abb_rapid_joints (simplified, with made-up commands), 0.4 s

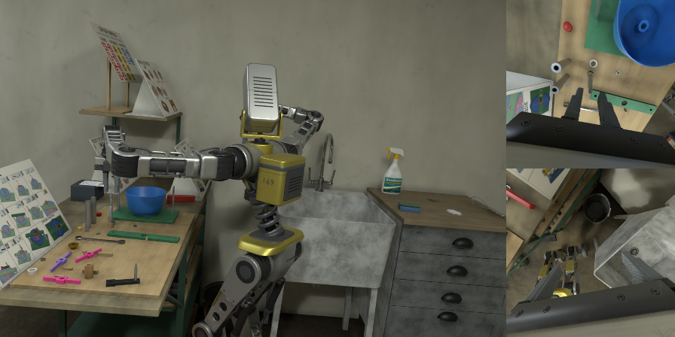R joints 3 115 22 116 -57 99 -147, 308 -349 298, 0 0 -100, 0 -100 0, 110. L joints 92 62 -82 94 -89 100 -23, 459 340 163, 0 0 -100, -82 -57 0, 28. Torso joints 413. Base. Camera -757 1244 580, 54 -82 -20, -82 -56 9
T_ROB_R: MoveAbsJ [2.5,114.8,22.2,116.0,-56.5,99.3,-146.8], v10, fine, tool0;
T_ROB_R: g_MoveTo 110.0;
T_ROB_L: MoveAbsJ [91.5,61.6,-81.9,93.7,-88.5,99.6,-23.2], v10, fine, tool0;
T_ROB_L: g_MoveTo 27.7;
Set_torso [413.3];
Set_base [0.0,0.0,0.0];

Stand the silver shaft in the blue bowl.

T_ROB_L: MoveAbsJ [87.0,62.4,-87.2,94.8,-91.3,90.4,-23.0], v200, fine, tool0;
Set_base [0.2,0.0,0.0];
